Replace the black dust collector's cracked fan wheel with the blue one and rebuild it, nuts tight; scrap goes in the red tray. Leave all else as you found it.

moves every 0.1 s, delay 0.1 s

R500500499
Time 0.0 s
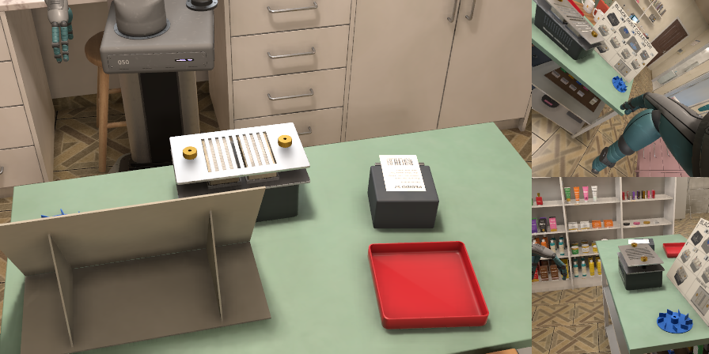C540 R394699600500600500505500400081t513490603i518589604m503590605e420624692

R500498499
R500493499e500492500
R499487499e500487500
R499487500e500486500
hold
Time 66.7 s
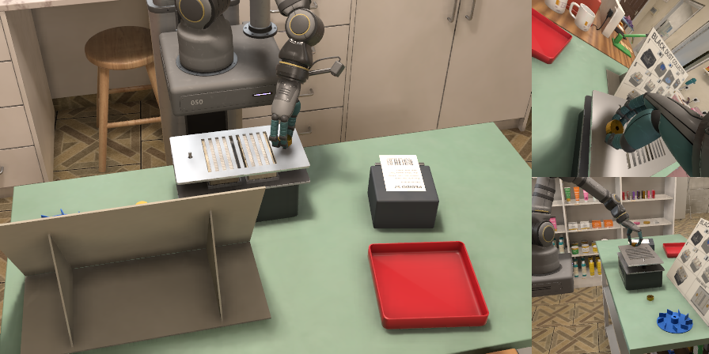C540 R512713532500600500462500407021t513522604i520555605m506556605e487624614

R499499500500451500500
R499499499499461499500
R498499499499467499500t501522492i498488496e481499493
R498499498499469499500
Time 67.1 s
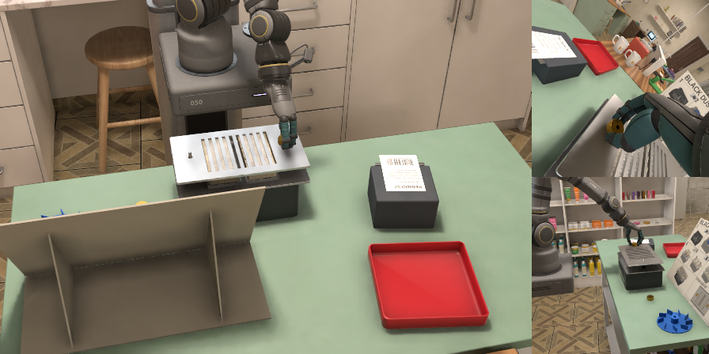C540 R512713532499600501521501402020t513524604i520556605m506557605e477621615

R498500498499468500500
R499499498500465500500
R499499498500463500500e482504482
R499499498500461499500
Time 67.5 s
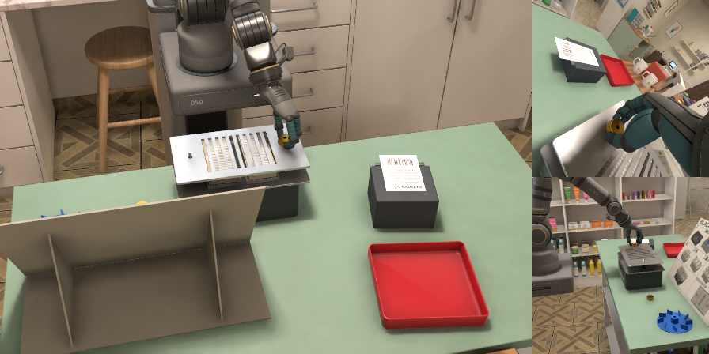C540 R512713532499600500553501415021t513524604i520556605m506557605e472621612

R499499498500454498500
R500499498500443498500
R500499498500432499500
R500499499500425499500
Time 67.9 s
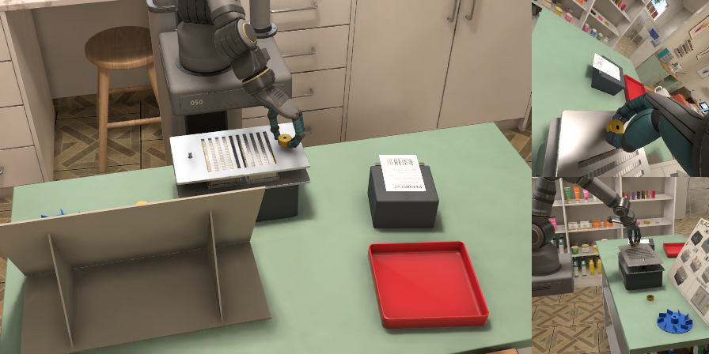C540 R512713532499600500586501449021t513523604i520556605m506557605e466624604

R500499499501423499500
R499499499501422500500
R499499499501422500500
R499499499500422501500
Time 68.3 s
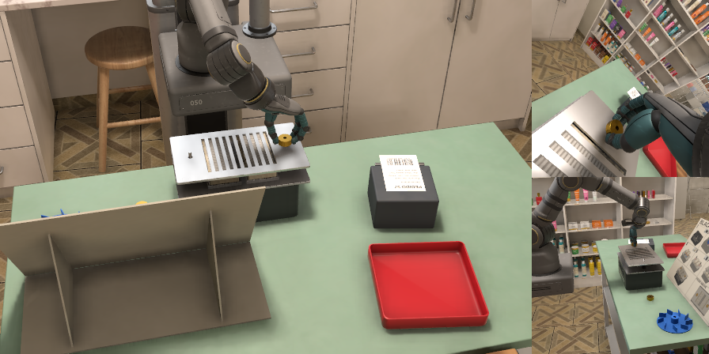C540 R512713532500600499596500529021t513522604i520555605m506556605e462633588

R499500499501422501500
R499500499501422501500
R499499499501435501500
R500499499501458501500
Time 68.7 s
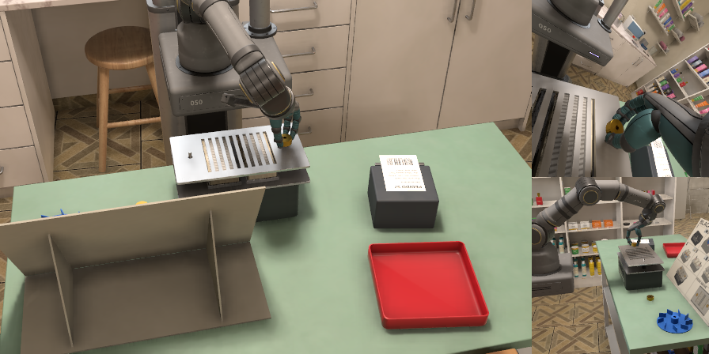C540 R512713532501600499541500591021t513522604i520555605m506556605e469647574

hold
hold
hold
hold
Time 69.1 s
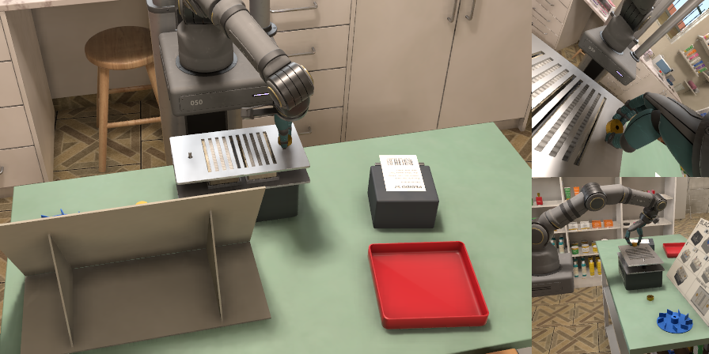C540 R512713531501600500506500600021t514523604i520556605m506556605e475652571

R499499500500501501500t499518494i499492498m499492497
R499499500500504501500t500506498i500497499m500497499
R499499500500513501500t500499500i500501500m500501500
R500500500500525501500t500499500i500501500
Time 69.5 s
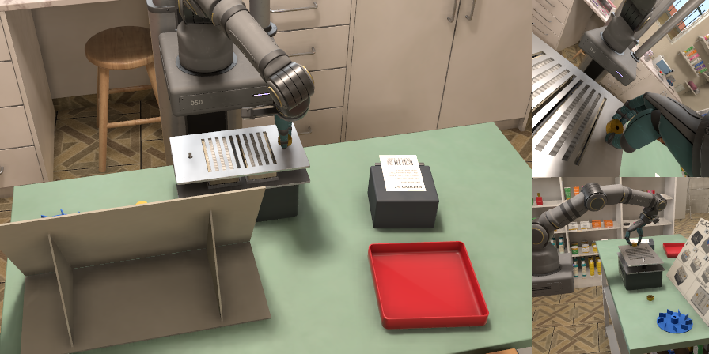C540 R512713531501600500505500600021t513523604i520556605m505556605e475652571

R499500500500543501500t500498500i499502500m500502500
R499500500500559501500t500498500i500502500m500502500
R499499500500570500500t501494500i500506500m500505500
R499499500500576500500t500495500
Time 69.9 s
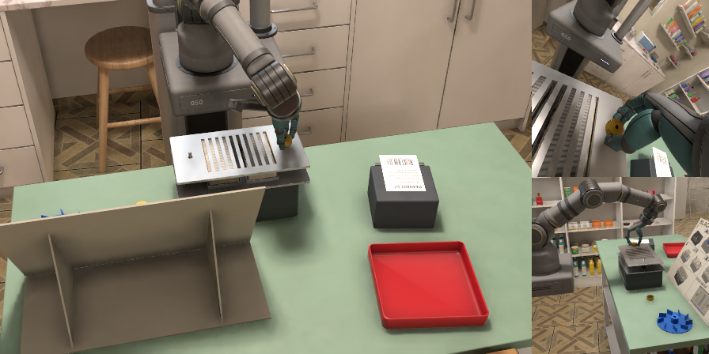C540 R512713531500600500543500590026t513520604i520559605m506559605e469648574

R499499500500578500500t500497500i500503500
R498499500501579499500
R498500500500578499500
R497500500500578499500
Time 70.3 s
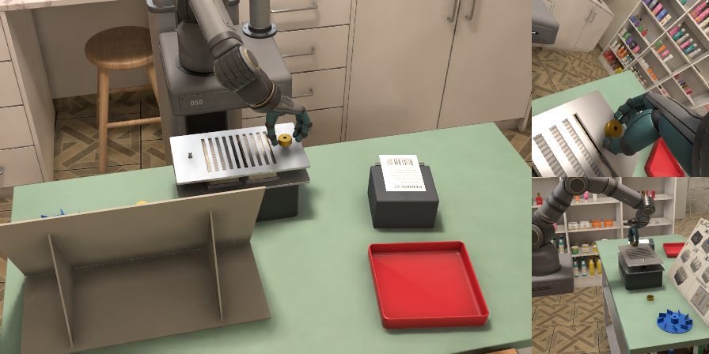C540 R513712532500600500596500529035t513515604i520563605m506563605e462634587

R497501500500578500500
R496501500500576500500
R497500500500564500500
R498499499499550500500
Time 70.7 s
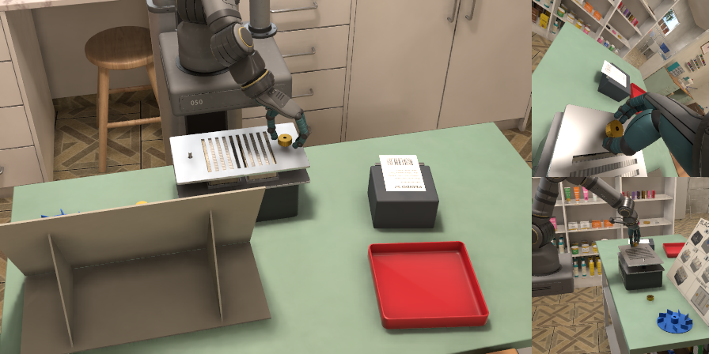C540 R513713532499600501585501448035t513515604i520563605m506563605e466624604

R499498499499539499500
R500498499499533499500
R501498500499531499500e518498514
R501498499499532500500
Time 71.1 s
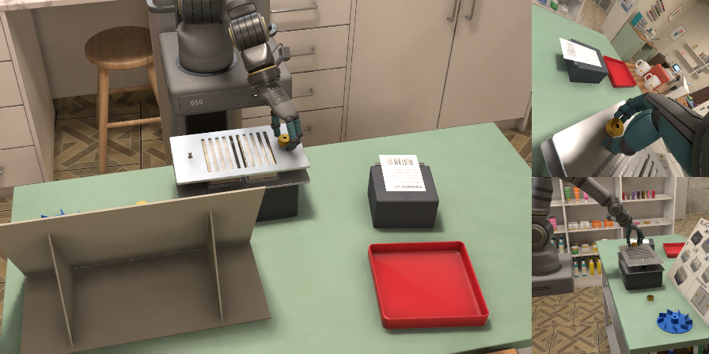C540 R512713532499600501549501413035t513515604i520563605m506563605e472621612

R501499499499534500500
R500498498499536500500e520501507
R499498497498536500500
R500498497498542500500
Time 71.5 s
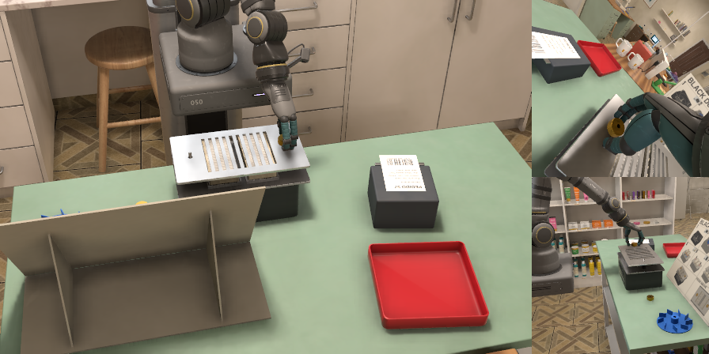C540 R512713532500600502516502401035t513515604i520563605m506563605e477621615

R500498498499554500500
R500498498499566501500
R500499499499574501500
R500500500499577501500
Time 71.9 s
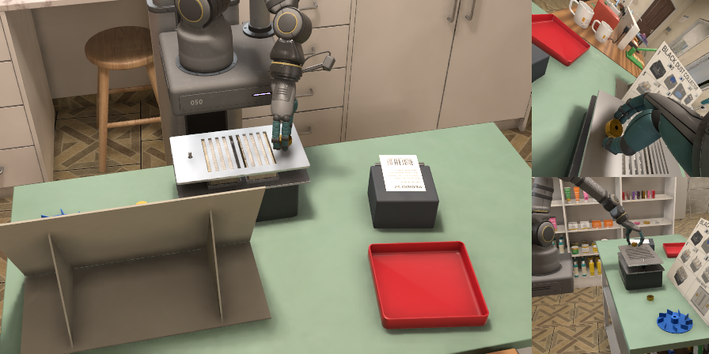C540 R512713532501600501472501404035t513515604i520563605m506563605e486623614

R501500501500578500500
R501501502500578500500
R501501502501577500500
R501502502501577500500
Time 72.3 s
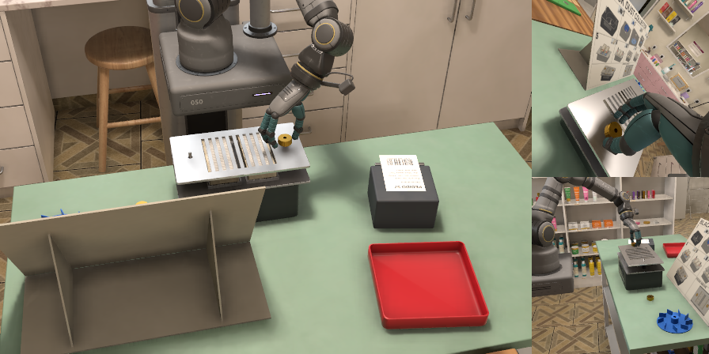C540 R512712531500600499406500467035t513515604i520563605m506563605e501633606

R500502501501577499500
R500502501501564499500
R500501501502542499500
hold
